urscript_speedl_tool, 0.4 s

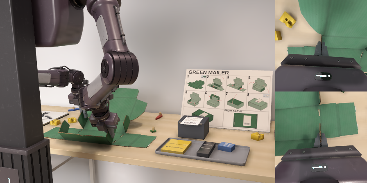R -128 443 1320, 20 82 53, 93 0 -36, 2. L -279 423 1571, 12 97 21, 92 -3 -38, 2. Base. Camera 492, -1 19 98, 100 3 0

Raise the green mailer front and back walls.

speedl(in_tool([0.025, -0.001, 0.024, 0.00, -0.73, 0.00]), a=5) # right
rq_move(255) # right
speedl(in_tool([-0.048, 0.007, -0.023, 0.09, 0.74, -0.03]), a=5) # left
rq_move(254) # left
set_base([0.000, 0.000, 0.000])
